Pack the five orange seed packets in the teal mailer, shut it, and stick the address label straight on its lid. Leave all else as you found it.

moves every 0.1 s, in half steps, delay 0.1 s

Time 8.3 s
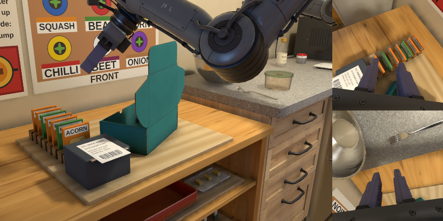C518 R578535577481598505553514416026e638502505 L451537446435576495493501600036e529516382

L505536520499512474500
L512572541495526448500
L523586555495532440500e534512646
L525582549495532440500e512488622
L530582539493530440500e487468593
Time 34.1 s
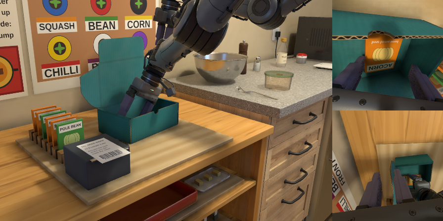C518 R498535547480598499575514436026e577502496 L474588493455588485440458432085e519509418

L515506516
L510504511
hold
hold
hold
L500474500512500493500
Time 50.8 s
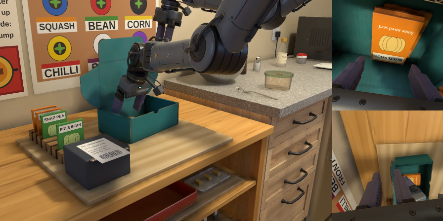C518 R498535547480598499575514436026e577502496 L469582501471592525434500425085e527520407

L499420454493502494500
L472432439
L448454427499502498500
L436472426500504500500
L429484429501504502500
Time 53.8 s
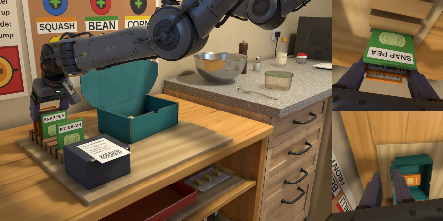C518 R498535547480598499575514436026e577502496 L414578472466587537426500433076e507511403

hold
L500500500500500500497
hold
L500492500
L500454500
L500412502
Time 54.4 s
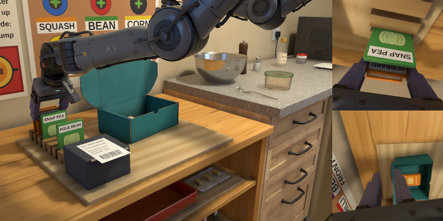C518 R498535547480598499575514436026e577502496 L414573472466587537426500433074e508512403

L500394502
L503396497
L522416479
L543440459500498500500
L567470447500496498500
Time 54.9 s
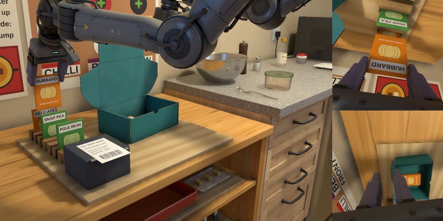C518 R498535547480598499575514436026e577502496 L418549469466586537426500433074e512514403

L579488448500494498500
L592502478500494500500
L597508514500496500500
L594510544500496500500
L586512559498496500500
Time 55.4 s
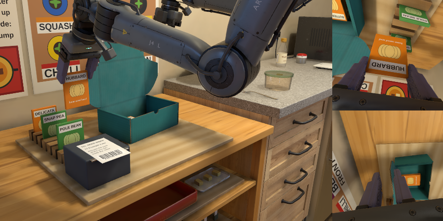C518 R499535547480598499575514436026e577502496 L442547464464586536429500429074e530526396

L582512566498496500500
L579512570500496498500
L579512571502496499500
L579512571
L579512570500498500500
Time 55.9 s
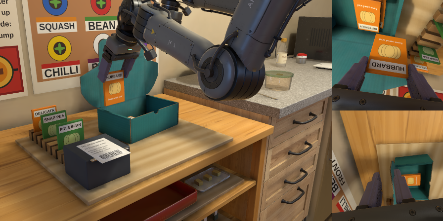C518 R498535547480598499575514436026e577502496 L466551485463586534433500426074e529527390

L575510564500496500500
L544506540
L514502512
hold
hold
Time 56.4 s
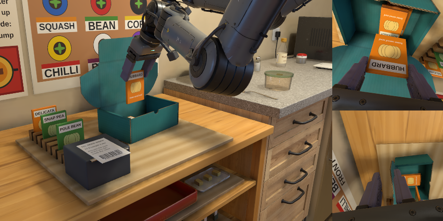C518 R498535547480598499575514436026e577502496 L477552494462586533434500425074e526526392

L500526500485500484500
L500552500471500468500
L503558503470500464500
L502558499471500466500
L503560497481502479500
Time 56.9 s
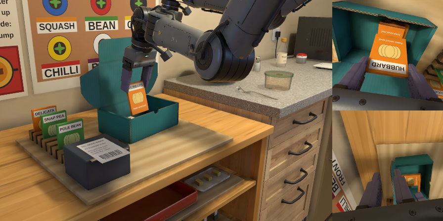C518 R498535547480598499575514436026e577502496 L477563494483597515434500425074e529523404

L502556500
L487544509505500505500
L471530524513498516500
L466530529518500519496
L468536527517500521500
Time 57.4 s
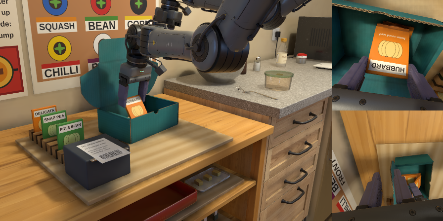C518 R498535547480598499575514436026e577502496 L473576497482597515434500425074e528519410

L471538524517500521508
L476540521516500518500
L482544516512500511500
L484544513507500506511
L492526508
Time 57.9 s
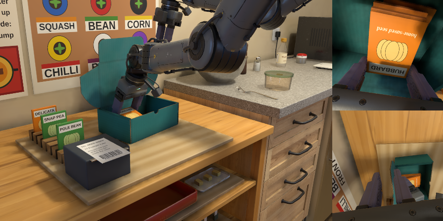C518 R498535547480598499575514436026e577502496 L467587503469591527434500425081e526519409

L497508503
hold
hold
hold
hold
L516458487497500497500
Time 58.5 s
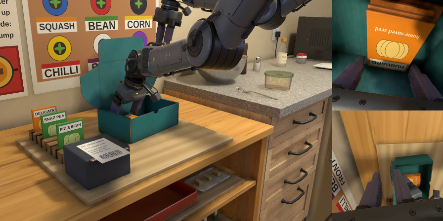C518 R498535547480598499575514436026e577502496 L466589503468591528434500425085e526518411

L532414473492500492500
L532402463490500489500
L521406458492500492500
L491424444495502495500
L460444428497504497500
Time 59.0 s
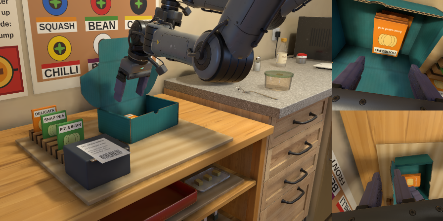C518 R499535547480598499575514436026e577502496 L471566493475594523433500425085e529524402

L438464420498504500500
L429478422501504502500
L424486425
L420488426501504502500
L416490431503504505500
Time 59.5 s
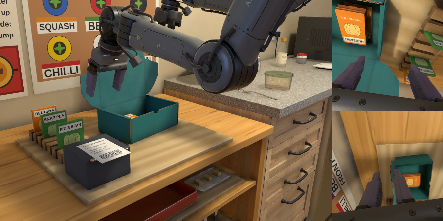C518 R498535547480598499575514436026e577502496 L453559474475594524431500428085e529526396

L412494439505504505500
L405502458507504506500
L400508481506504508500
L405518517506504508500
L413524550508504508500
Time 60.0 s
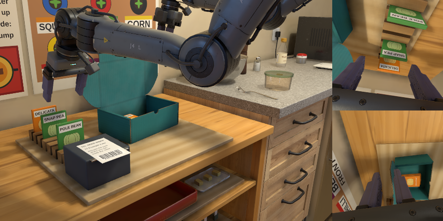C518 R498535547480598499575514436026e577502496 L427560462471591530428500431085e522522398

L421528567508504508500
L430528567508502508500
L456518545506500508500
L483506516
hold
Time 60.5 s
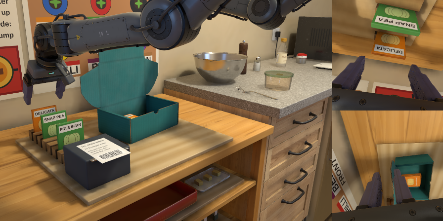C518 R498535547480598499575515436026e577502496 L410566477466587537426500433085e504506407

hold
L494522507500500500497
L489546510
L492550506
L498544501500500500497
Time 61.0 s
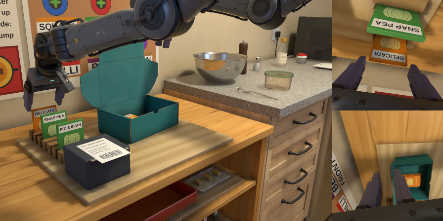C518 R498535547480598499575514436026e577502496 L409573478466586537426500433082e501502408

L500526500
L498506500500500500497
hold
L500500500500500500497
L500500500
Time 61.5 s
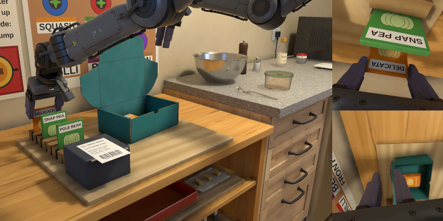C518 R498535547480598499575514436026e577502496 L409577478466586537426500433075e497497410

L500500500500500500497
hold
L500494500
L500462500e514526485
L502428500e522540479
L500408498
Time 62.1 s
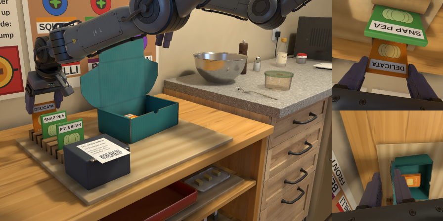C518 R498535547480598499575514436026e577502496 L409569478466586537426500433074e500502407

L502402500
L513410491
L530430472500498500500
L550458451
L565480438500498500500
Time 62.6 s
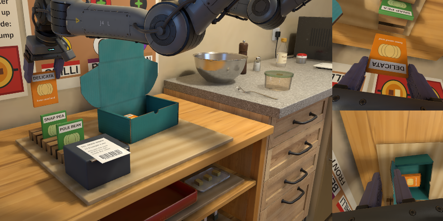C518 R498535547480598499575514436026e577502496 L414548474466586537427500432074e506509405

L578494437500496500500
L585500447
L590504477499496498500
L594508513499496498500
L591510541500496500500
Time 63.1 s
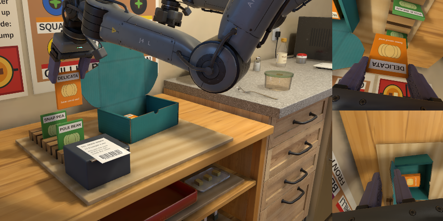C518 R498535547480598499575514436026e577502496 L439547463464587535429500429074e529526395

L585512554500496500500
L579512563500496498500
L576512567500496498500
L576512567500496500500
L576512567
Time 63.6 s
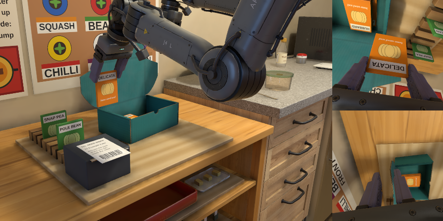C518 R498535547480598499575514436026e577502496 L459550478463587534432500427074e531528389

L576510569500498500500
L576510569500496500500
L550508546
L520502517
hold
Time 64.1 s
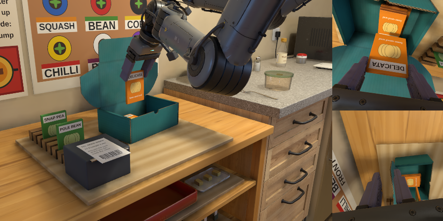C518 R498535547480598499575514436026e577502496 L477552494462587532434499425074e525525392

hold
L498522501488500483500
L498544501473500468500
L501550504468500463500
L500552500471500466500
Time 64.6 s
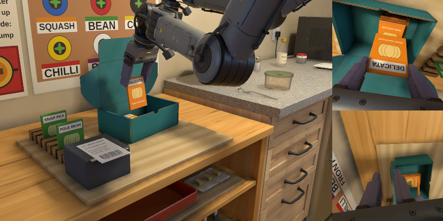C518 R498535547480598499575514436026e577502496 L476560494480596518434500425074e529522405

L502554499483500479500
L502554499
L487544509505500505500
L469532525513500516500
L464530528515500520496
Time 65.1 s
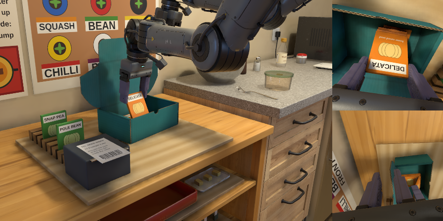C518 R498535547480598499575514436026e577502496 L475572496486598513434500425074e528519410

L466534527517500521508
L471538524519500521500
L476540521518500519500
L482546516511500513500
L486544513506500508511
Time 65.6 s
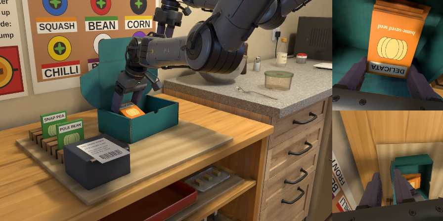C518 R498535547480598499575514436026e577502496 L466584503468591527434500425074e525519408

L492524508
L498508501
hold
L500500500
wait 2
R473518466500502500500 L512462478489522510460
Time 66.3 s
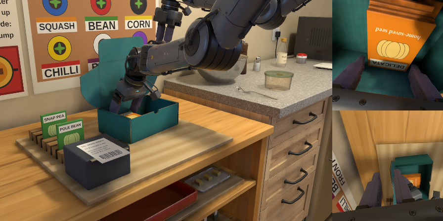C518 R498535547480598499575514436026e577502496 L465587504467590529434500425085e524518410

R452534438 L524424454477544519460
R465528450 L530414439471550524460
R489506487 L530412446471550524500
L524412446472552520460
L508412444471554517469
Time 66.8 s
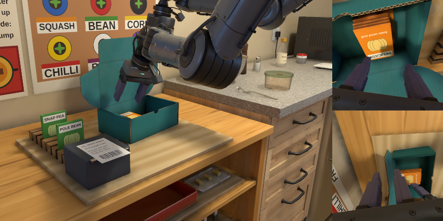C518 R492540538480598499575514435026e577502494 L472566492461589524413472460050e520523391

L487414443469556515500
L468416449468556511500
L448424454470554503500
L433436463474554498500
L423456485479556486500
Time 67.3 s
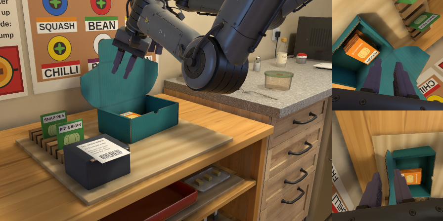C518 R492540538480598499575514435026e577502494 L466546479463591520409460512026e524525392

L419478509483556477500
L425492528488554472500
L431500536493550469500
L456500528498534477500
L483498512500514492500
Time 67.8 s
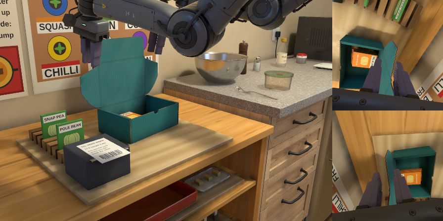C518 R492540538480598499575515435026e577502494 L445540481494598519422483561026e514507417

L500504502
hold
hold
hold
R496522499 L499522504
